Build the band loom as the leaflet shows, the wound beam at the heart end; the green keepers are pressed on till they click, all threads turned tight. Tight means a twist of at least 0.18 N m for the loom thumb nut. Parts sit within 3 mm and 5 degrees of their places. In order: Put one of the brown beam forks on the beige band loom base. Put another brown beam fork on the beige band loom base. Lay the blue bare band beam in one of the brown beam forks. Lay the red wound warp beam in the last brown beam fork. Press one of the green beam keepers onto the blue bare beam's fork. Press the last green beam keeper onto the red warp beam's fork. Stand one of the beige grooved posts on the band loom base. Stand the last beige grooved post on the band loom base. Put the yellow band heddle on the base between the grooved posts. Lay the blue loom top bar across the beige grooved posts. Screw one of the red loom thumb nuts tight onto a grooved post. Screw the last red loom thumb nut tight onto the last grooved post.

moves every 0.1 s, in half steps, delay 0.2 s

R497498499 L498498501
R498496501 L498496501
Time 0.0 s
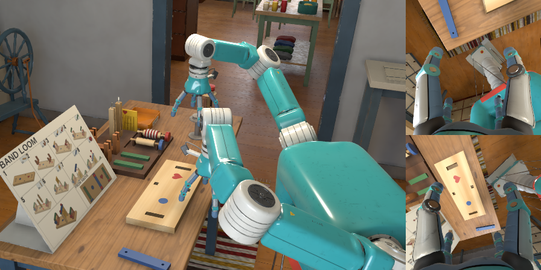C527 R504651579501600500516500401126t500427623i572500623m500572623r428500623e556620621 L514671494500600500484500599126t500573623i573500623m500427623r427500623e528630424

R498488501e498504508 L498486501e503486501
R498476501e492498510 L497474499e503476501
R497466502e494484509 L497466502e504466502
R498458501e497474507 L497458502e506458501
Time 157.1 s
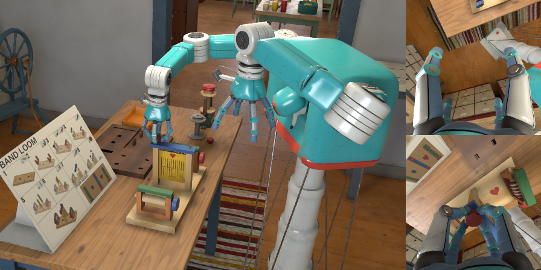C527 R473679585500600500598500480021t500484622i516500622m500518622r482500622e499619651 L532621500500600500478500598126t500573623i573500623m500427623r427500623e576586448

R496510502500604498500t500522486i467500475m500468477r534500475
R496508502500606498500t500522485i466500474
R496508502500606500500
R498510502500606500500e501504506
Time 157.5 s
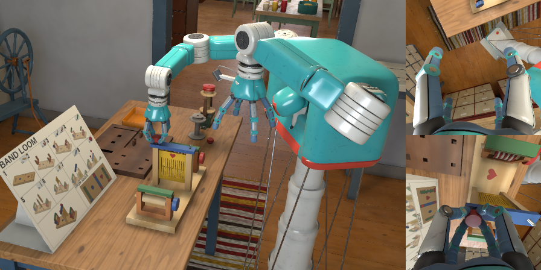C527 R473679585500600500556500417020t500484621i516500621m500517622r482500622e499620651 L532621500500600500478500598126t500573623i573500623m500427623r427500623e576586448

R498508502500606498500m499467476r535500474e501500506
R496508502500604498500t500523485i465500473m499466475r535500473e500504504
R496508502500604500500e500506504
R496508502500606500500e501506506
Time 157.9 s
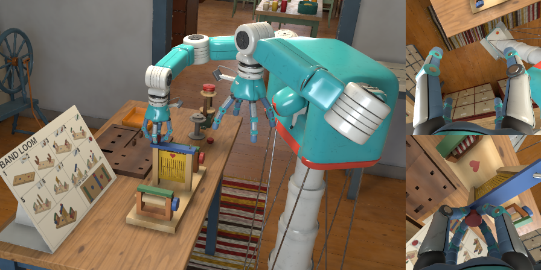C527 R473679585500600500481500402020t500484621i516500621m500517622r482500622e500621651 L532621500500600500478500598126t500573623i573500623m500427623r427500623e576586448

R496508502500604500500
R496508502500606500500
R496508502500606500500
R496508502500606498500
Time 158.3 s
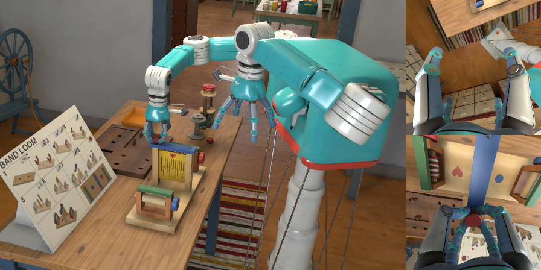C527 R473679585500600500417500444020t500484621i516500621m500517622r482500622e500622651 L532621500500600500478500598126t500573623i573500623m500427623r427500623e576586448

R496508502500604498500e503506508
R496508502500604500500e500504504
R498508502500606500500e501506506
R498508502500606500500
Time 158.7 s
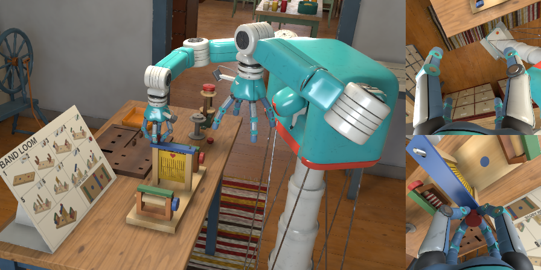C527 R473679585500600500402500518020t500484621i516500621m500517622r482500622e500623651 L532621500500600500478500598126t500573623i573500623m500427623r427500623e576586448

R496508502500604500500
R496508502500604500500
R496508502500606500500
R496508504500598500500
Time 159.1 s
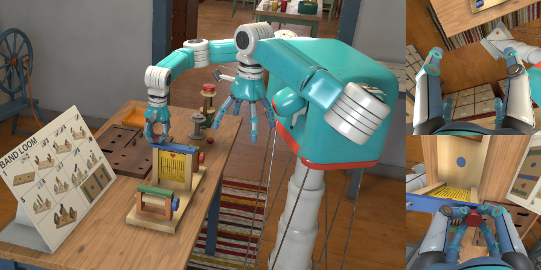C527 R473679585500600500442500582020t500484621i516500621m500517622r482500622e500625651 L532621500500600500478500598126t500573623i573500623m500427623r427500623e576586448

R496508504500562500500e501504506
R498508502500524500500
hold
hold
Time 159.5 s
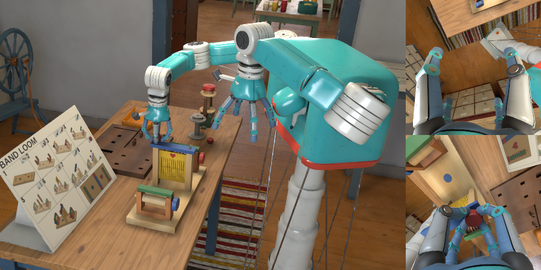C527 R473679585500600500503500600020t500484621i516500621m500517622r483500622e500626651 L532621500500600500478500598126t500573623i573500623m500427623r427500623e576586448

Rt500521487i467500475m499469478r533500476
R496508502500498498500t500510495i483500491m500484492r517500491
Rt500499500i500500501m500500501r500500501
R496508502502494498500t500498500i501500500m500501500r499500500
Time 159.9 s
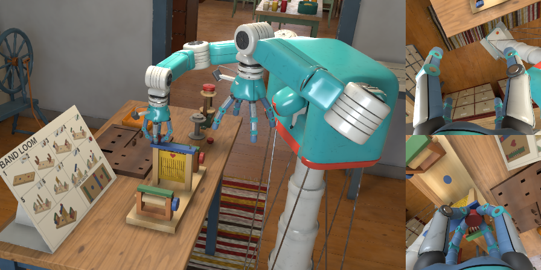C527 R473679585500600500506500600020t500484621i516500621m500517622r483500622e500626651 L532621500500600500478500598126t500573623i573500623m500427623r427500623e576586448

R496508502502474500500t500497500i502500500m500503500r498500500
R496502502500452500500t500497499i503500499m500503499r497500499
R498498502500426500500t500498500
R498496502500406500500t500499500
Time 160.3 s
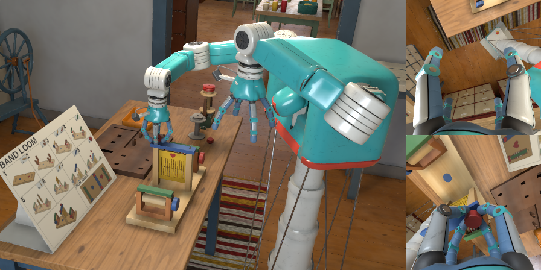C527 R473680585500600500496500600025t500481622i518500622m500520622r480500623e500626651 L532621500500600500478500598126t500573623i573500623m500427623r427500623e576586448

R496496500500396498500
R496496500500394498500e496482502
R496496500500394500500t500499501i502500501m500501501r499500501
R496496502500396500500t500498501i503500501m500502501r498500501
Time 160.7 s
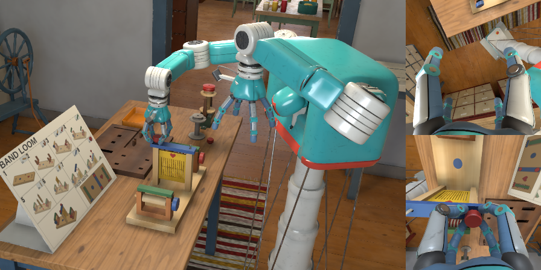C527 R473680585500600500437500577030t500479621i521500622m500522622r478500622e500625651 L532621500500600500478500598126t500573623i573500623m500427623r427500623e576586448

R498498502500394500500t500497501i503500501m500502501
R496498500500394500500
R496498500502394500500i502500501m500502501
R496496500502394500500r499500500
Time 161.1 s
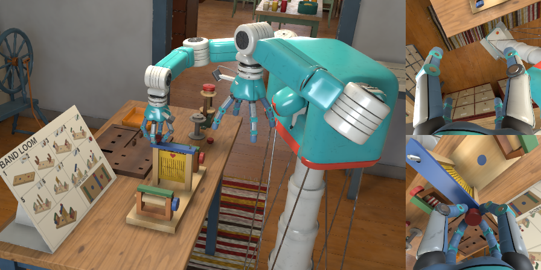C527 R473679585500600500400500509033t500477622i523500622m500523622r476500623e500623652 L532621500500600500478500598126t500573623i573500623m500427623r427500623e576586448

R498496500500396498500e498486504
R498498502500396498500t500499501
R496498502500394500500
R496498500500394500500
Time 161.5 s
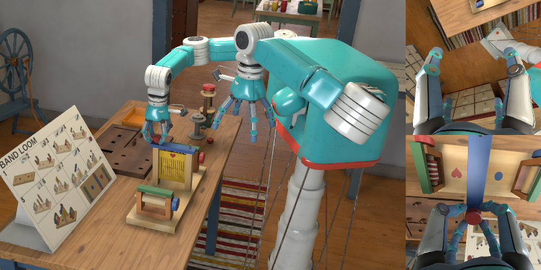C527 R473679585500600500424500435036t500476623i525500623m500525623r476500623e500622651 L532621500500600500478500598126t500573623i573500623m500427623r427500623e576586448

R496498500500394500500
R496498500502394500500
R496498502502396500500e498488502
R496498500500394500500
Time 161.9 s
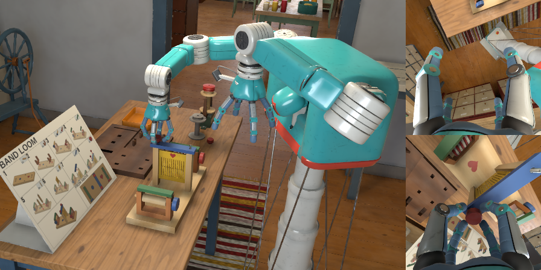C527 R473678585500600500493500400037t500475623i525500623m500525623r475500623e500621651 L532621500500600500478500598126t500573623i573500623m500427623r427500623e576586448

R498500500500394498500
R498500502500394498500
R496500502500394500500
R496500500500394500500e498488502
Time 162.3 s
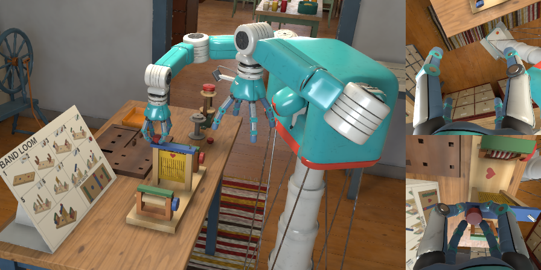C527 R473678585500600500566500425037t500475624i525500623m500525623r475500623e499620651 L532621500500600500478500598126t500573623i573500623m500427623r427500623e576586448

R496500500500396500500
R496498500500394500500
R498498502500394500500
R498500502502394500500
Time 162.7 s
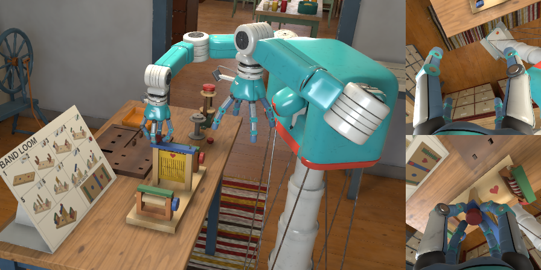C527 R473678585500600500600500494037t500475624i525500623m500525623r475500623e499618651 L532621500500600500478500598126t500573623i573500623m500427623r427500623e576586448

R496500500502394500500
R496500500500402500500
R496498500500438500500
hold
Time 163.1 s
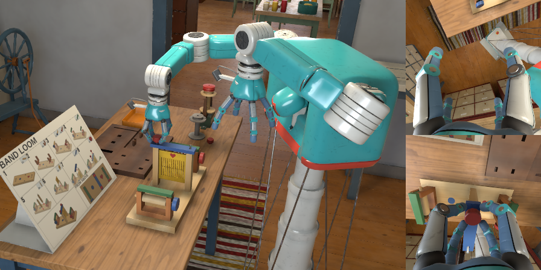C527 R473678585500600501574500568037t500475624i525500623m500525623r475500623e499619651 L532621500500600500478500598126t500573623i573500623m500427623r427500623e576586448

hold
hold
Rt500506500i495500500m500494500r504500501
hold
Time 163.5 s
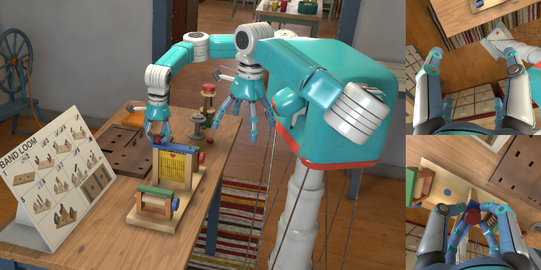C527 R473678585500600500553500585037t500475624i525500623m500525623r475500623e499619651 L532621500500600500478500598126t500573623i573500623m500427623r427500623e576586448

Rt500506500i494500500r504500501
Rt500504498i495500498m500495498r505500498
Rt500511495i484500493m500484493r516500493
Rt500501500i499500500m500498500r503500500
